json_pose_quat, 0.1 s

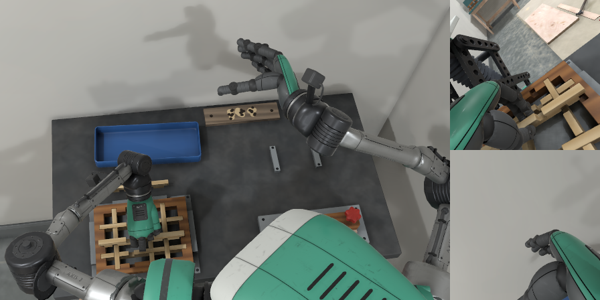R 437 125 608, 23 94 -25, 97 -25 -7, 96, tips 15 -12 123, 21 106 124, 4 106 125, -13 107 122, -28 104 102. L 308 314 50, -2 -3 -100, 97 22 -3, 8, tips 15 -36 124, 24 -58 125, 7 -59 125, -10 -42 56, -22 -42 51. Base. Camera -225 154 1459, 50 -2 -87, 7 -100 6
{"right": {"position": [0.437, 0.125, 0.608], "rotation": [0.395, -0.639, -0.467, -0.466], "gripper": 0.096, "thumb": [0.015, -0.012, 0.123], "index": [0.021, 0.106, 0.124], "middle": [0.004, 0.106, 0.125], "ring": [-0.013, 0.107, 0.122], "little": [-0.028, 0.104, 0.102]}, "left": {"position": [0.308, 0.314, 0.050], "rotation": [0.002, -0.624, -0.781, 0.018], "gripper": 0.008, "thumb": [0.015, -0.036, 0.124], "index": [0.024, -0.058, 0.125], "middle": [0.007, -0.059, 0.125], "ring": [-0.010, -0.042, 0.056], "little": [-0.022, -0.042, 0.051]}, "base": [0.000, 0.000, 0.000]}

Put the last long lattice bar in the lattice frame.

{"left": {"position": [0.308, 0.312, 0.046], "gripper": 0.000, "thumb": [0.016, -0.045, 0.121], "index": [0.023, -0.054, 0.124], "middle": [0.006, -0.054, 0.124], "little": [-0.021, -0.041, 0.052]}}
